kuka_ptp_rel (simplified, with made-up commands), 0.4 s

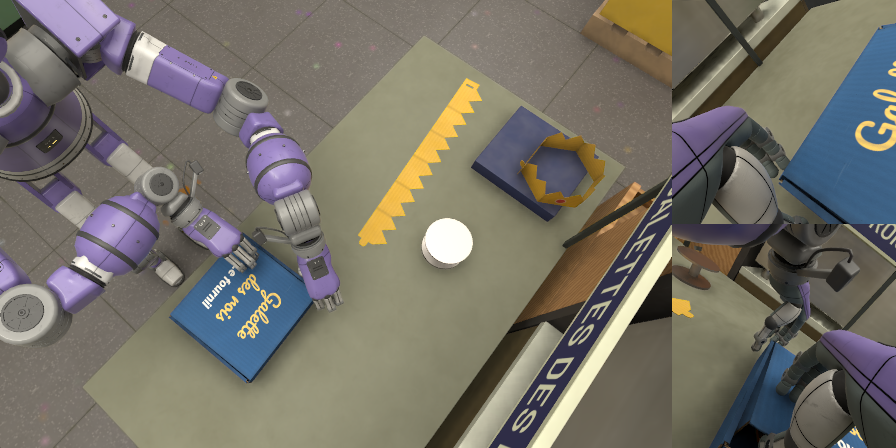R joints 110 12 -99 112 25 -94 102, 505 76 83, 29 1 -96, 96 1 29, 42, tips 17 20 125, 22 76 126, 4 77 125, -13 68 121. L joints 88 23 -46 69 51 -67 1, 676 115 53, 0 0 -100, -88 48 0, 48, tips 15 -15 124, 21 -78 126, 4 -78 125, -12 -79 121. Torso joints 391. Base. Camera 825 -4 1018, -20 25 -95, 79 61 0

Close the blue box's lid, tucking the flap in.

R: PTP_REL {A1 0.32, A2 -0.14, A3 0.06, A4 -2.62, A5 0.31, A6 2.19, A7 -1.25}
R: GRIP(26.7)
L: PTP_REL {A1 0.72, A2 -0.80, A3 0.01, A4 -2.02, A5 0.19, A6 0.45, A7 -0.99}
L: GRIP(48.6)
